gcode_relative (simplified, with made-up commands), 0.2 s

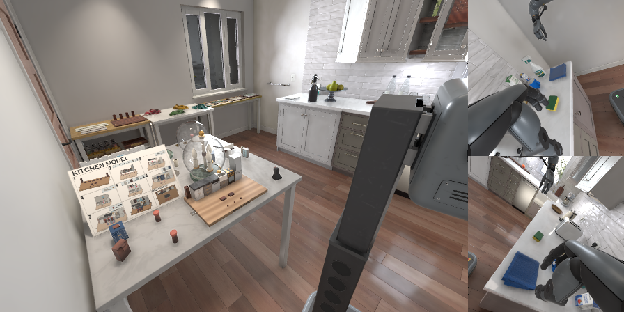R 512 -247 1201, 1 -1 -100, 34 94 0, 17, tips 17 23 124, 26 70 125, 6 44 75, -13 40 67. L 462 379 1203, 1 0 -100, -41 91 -1, 73, tips 17 -2 123, 28 -91 124, 6 -91 124, -13 -40 67. Base. Camera -100 -643 1524, -59 67 -45, 76 64 -5

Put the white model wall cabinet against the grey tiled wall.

T1 G91 G1 X0.5 Y0.3 Z0.2 A0.0 B0.0 C0.0 S17.3
T2 G91 G1 X-0.2 Y0.7 Z-0.2 A0.0 B0.0 C0.0 S72.9
M100 (base) -14.7 -0.5 4.0
